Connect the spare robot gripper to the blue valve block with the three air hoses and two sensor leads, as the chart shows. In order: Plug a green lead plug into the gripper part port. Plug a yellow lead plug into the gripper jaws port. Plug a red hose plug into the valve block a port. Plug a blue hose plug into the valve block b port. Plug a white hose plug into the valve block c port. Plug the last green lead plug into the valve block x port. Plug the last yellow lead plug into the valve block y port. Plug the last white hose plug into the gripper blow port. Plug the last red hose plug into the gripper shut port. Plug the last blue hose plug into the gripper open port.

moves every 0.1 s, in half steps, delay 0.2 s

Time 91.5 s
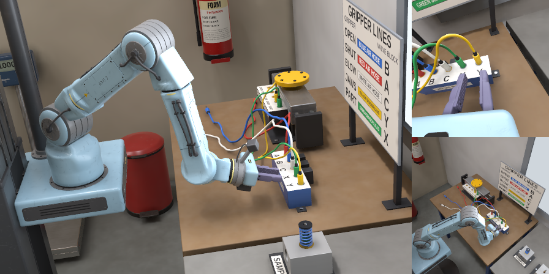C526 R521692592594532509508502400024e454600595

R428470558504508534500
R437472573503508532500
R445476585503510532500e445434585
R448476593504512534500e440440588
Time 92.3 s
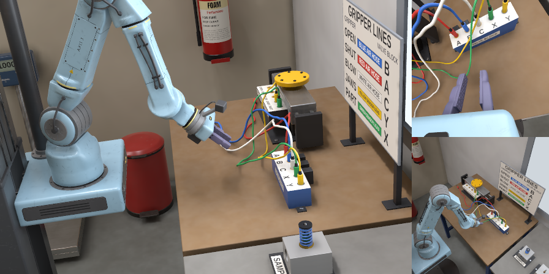C526 R490679623568573499490508401024e426567630

R474490557504510519500e464484547
R485494542502508513500e481492535
R491498533500506510500e488496532
R491496533501504509500e489498537
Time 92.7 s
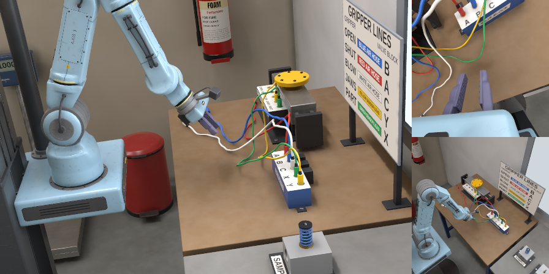C526 R484677635557582496482508402024e419563639

R491498533501504509500
R492498530501506509500
R491498533501506509500
R494498536501506509500
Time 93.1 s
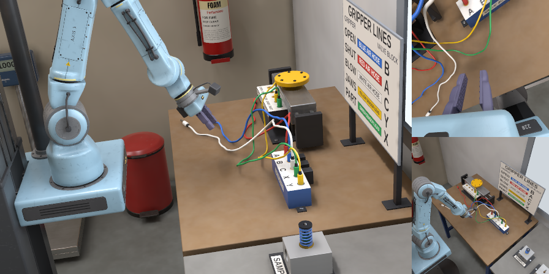C526 R482677642551586495478507403024e416563646

R495500538500508510500
R495502538501508509500
R496500539501506509500
R495500542501508509500e490508546
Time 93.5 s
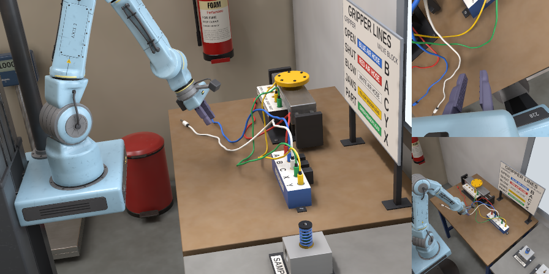C526 R481676650545589493472506404024e413563657

R491500565502512513500e488512552
R489502583505518518500e490514556
R487504597508520521500e493518556
R486508602508522521500e497522558
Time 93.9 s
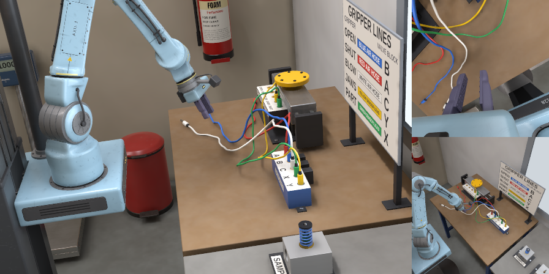C526 R479676662536593492464505407024e411565667

R480518601508524521500
R475530600509526520500
R471540595513526518500
R466550592513526518500e515534550
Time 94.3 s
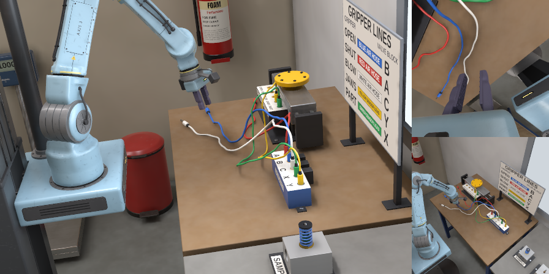C526 R475679684519598492448503415024e410570680

R464554588514526517500e517536549
R465552583514524517500e519532541
R467548574516526516500e521530534
R470546569517526515500e523528526
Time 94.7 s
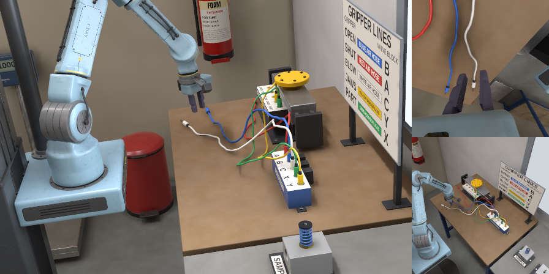C526 R467690704504600499431502427024e413577691

R470542562517526515500
R474536554517526515500
R478532549518524512500
R483528541516520509500
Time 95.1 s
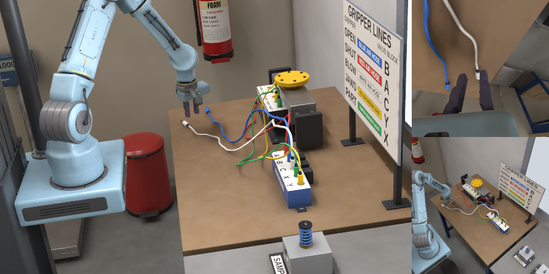C526 R460700720492599513417500444024e419585699

R486520529512514506500
R489512520508508504500
R495506511505504504500
R500502503501502502500
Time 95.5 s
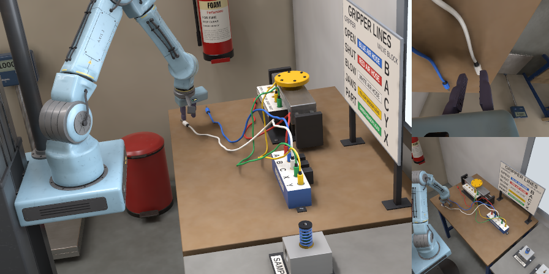C526 R457705727489597522411500454024e422587699

hold
hold
hold
R498504501
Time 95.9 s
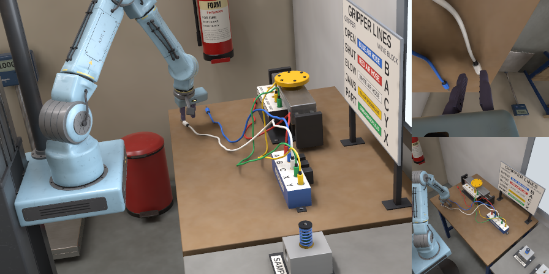C526 R456705728488597523411500455024e423587699

R496508505
R491518508e500512514
R491524511500498500500e503516518
R492526510e508518514
R496522508e510514510
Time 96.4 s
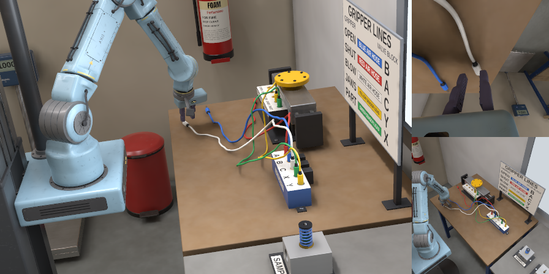C526 R455708729488597523411500455024e424590702

R497516502e507510507
R498510501
hold
hold
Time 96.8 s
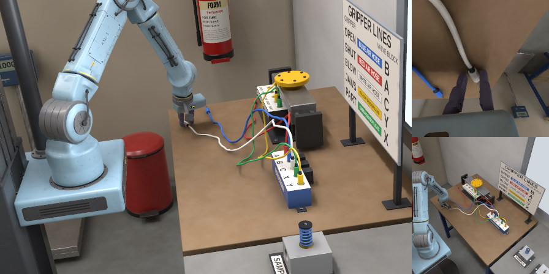C526 R454712730488597523411500454024e425592703

R500500500500500500476
hold
hold
hold
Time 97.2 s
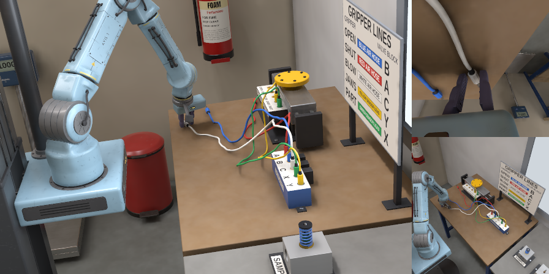C526 R454713730488597523411500454023e425592703

hold
hold
hold
hold
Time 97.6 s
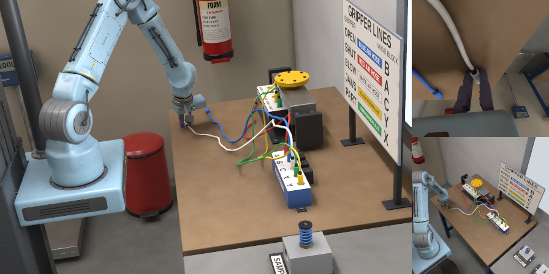C526 R454713730488597523411500454013e425592703

R500494500500498497500
R500486500498494494500
R503476500495490486500
R507468500493486480500
R515462497493482476500
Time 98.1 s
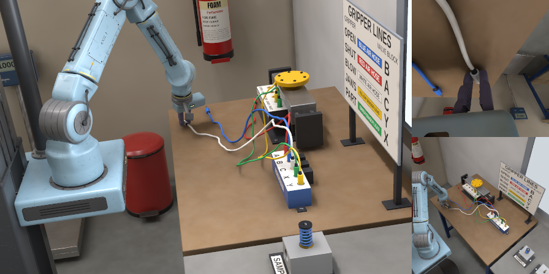C526 R454710730492597521413504450013e422590703

R524460496492480471500
R535464495491480470500
R545470495491482470500
R551474493490482468500
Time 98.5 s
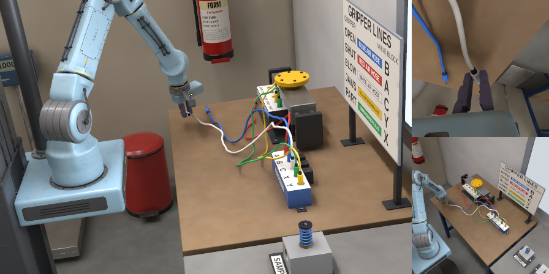C526 R458702730507598517422516439013e415586702

R553474492490482468500
R553476495490482468500
R554476494490482468500
R555474491489484466500
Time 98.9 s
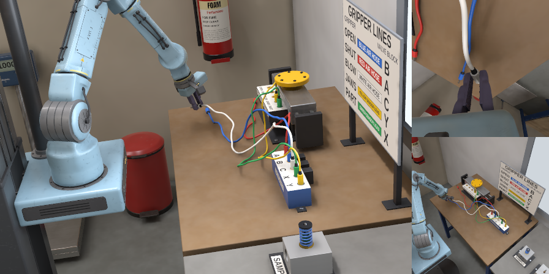C526 R471696728531594512438529427013e409584704

R553474492487484468500
R554474494487484468500
R551476493487486468500
R551474493487488468500
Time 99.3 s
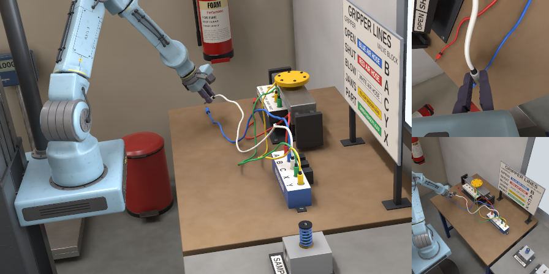C526 R483690727552585509456536417013e406586706

R553472495487488468500
R554472494484488467500
R553474492484488467500e497524524
R550474495483488468500e502524520
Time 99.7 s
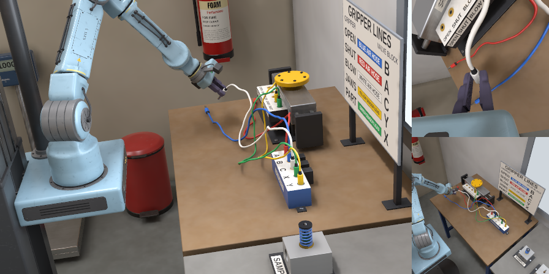C526 R493685725568573507471536411013e404589710

R552472491483490468500e500530524
R551472493481490469500
R551472493481488469500
R549474493481488469500
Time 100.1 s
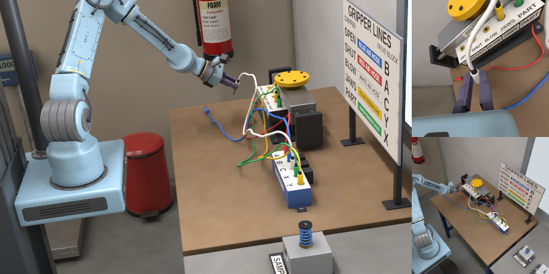C526 R506679724585553505488528405013e403597717

R550478492479490470500
R549486490478490469500
R547494487479490470500
R540502487482490474500
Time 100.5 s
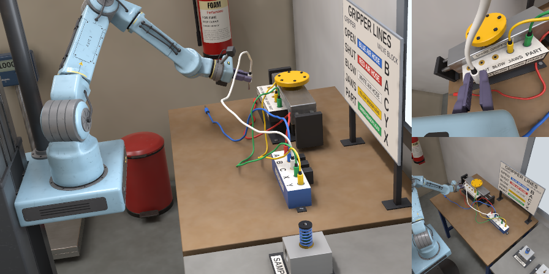C526 R517674722594533506501514401013e406607723

R535506488483492480500
R523508491488494486500
R513504494493496490500
hold
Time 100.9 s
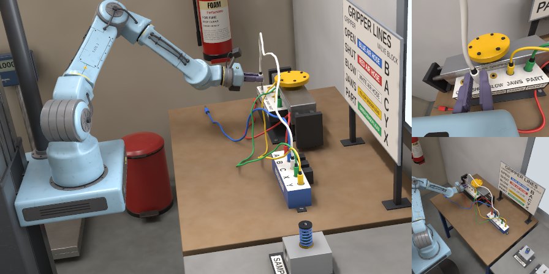C526 R524675720598520508508502400013e410615727

R502500499
hold
hold
hold
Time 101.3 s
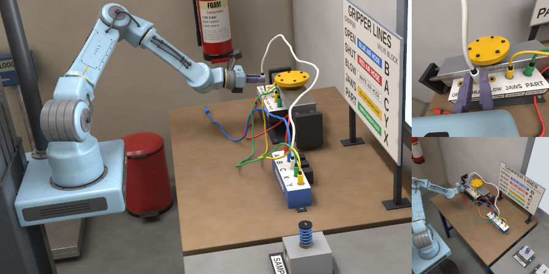C526 R526675719598517509509500400013e411618728

hold
hold
hold
hold
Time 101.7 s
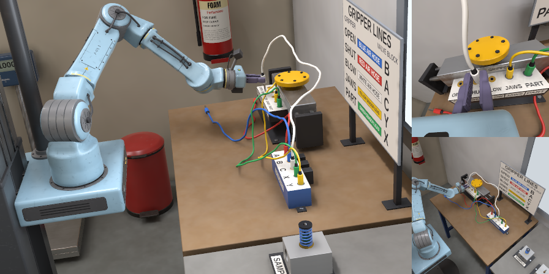C526 R526675719598517509509500400013e412618728

hold
hold
R504500495
R509502489
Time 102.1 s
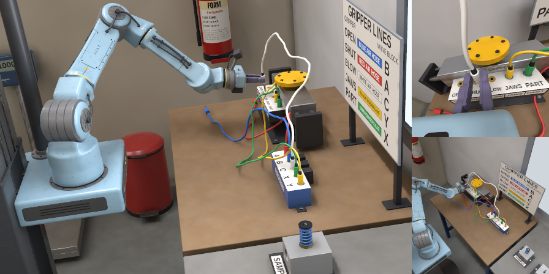C526 R526675719598517509509500400013e412618728

R516504481e523498491
R521506478497500500500e529498489
R522506480
R520508486
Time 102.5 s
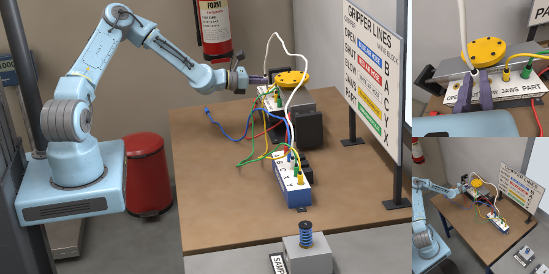C526 R528675716598517509509500400013e414618727

R514510492
R509512499
R503514500
R500512500
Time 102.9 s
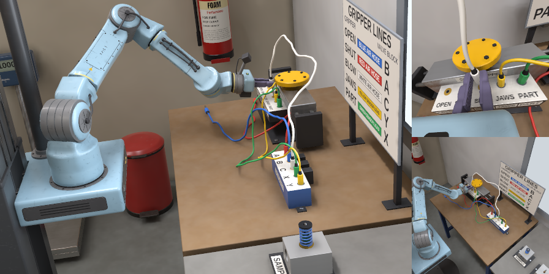C526 R532678714598517509509499400013e420620726

R500510500
R500506500
hold
hold
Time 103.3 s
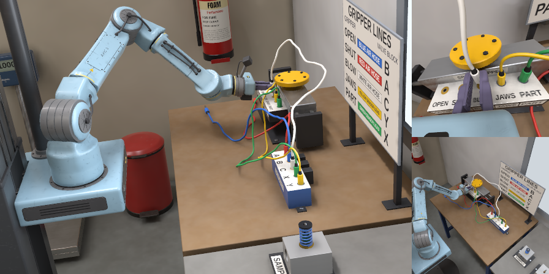C526 R532680714598517509509499400013e420622726

R500500500
hold
hold
R503502500500500503500
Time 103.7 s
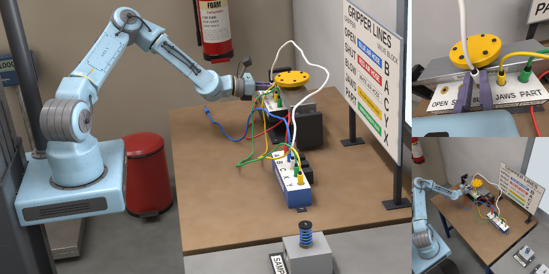C526 R532680714598517509509499400013e420622726

R503506500499500506500
R503512500500500510500
R504520499499500513500
R504528499500500510500
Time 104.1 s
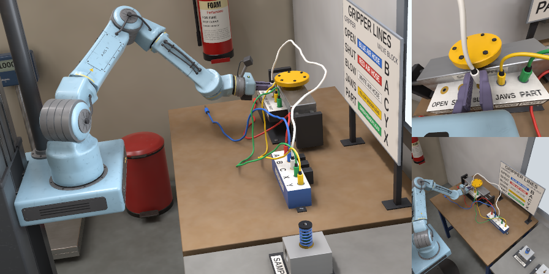C526 R532680714598519509509499400013e421621726

R504538499499502508500
R503534500
R500538500
R500526500
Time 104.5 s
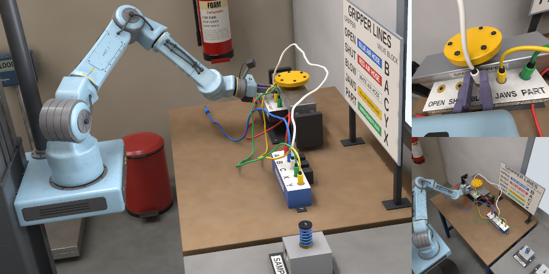C526 R533685714597524508509500400013e423622725

hold
R500516500
R500512500
R500506500
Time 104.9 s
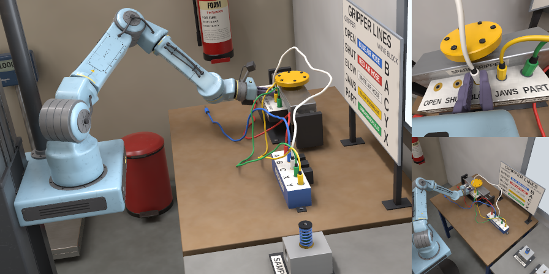C526 R533685714597523508509500400013e423623726

R500502500
hold
hold
hold
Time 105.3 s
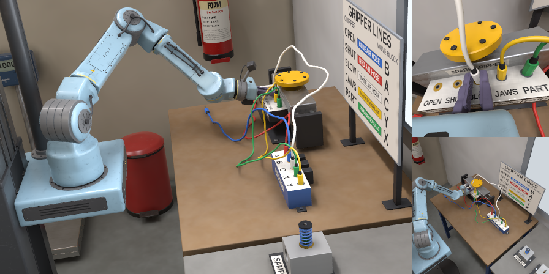C526 R533685714597525508509499400013e423622726

R500502500
hold
hold
R500502500498500501510
hold
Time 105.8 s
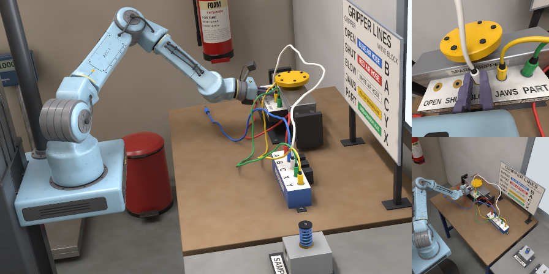C526 R533685714597525508509499400013e423622726

hold
hold
hold
R494498499
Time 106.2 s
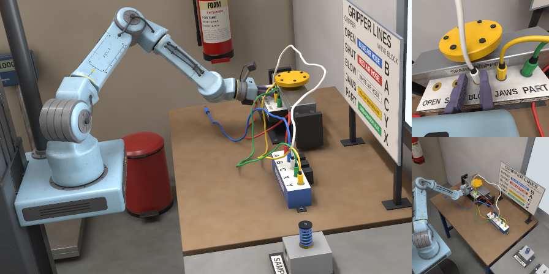C526 R533686714596525508509499400024e423622726

R488496496
R474494494503500500500e489478495
R461490493504502502512
R453486496511504505500
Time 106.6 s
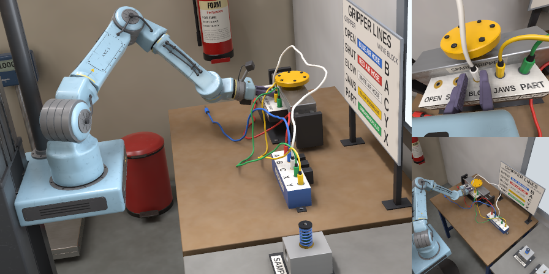C526 R531685713596525508509499400024e422621726

R451482503517506507500
R459482504522510511500
R467482508526514513500
R472482509529516514500
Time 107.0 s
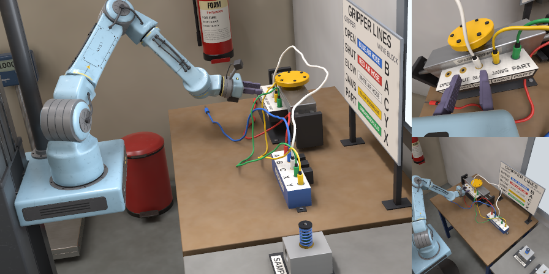C526 R521682713595529508505509401036e416613724

R472480512530514515500
R475482513530514518500
R478484513530514518500
R481490518528514519500
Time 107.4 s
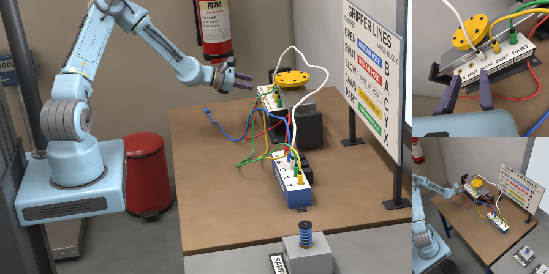C526 R514677715591540505490533406036e410600718

R486496522526514521500
R492504527526516521500
R497510531526516521500
R501514533526516521500
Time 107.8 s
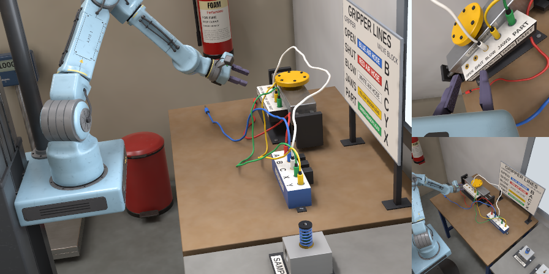C526 R511676719586551504476547415036e408595714

R503514532526518521500
R502516535525518522500
R502516535523518523500
R502516535523518523500
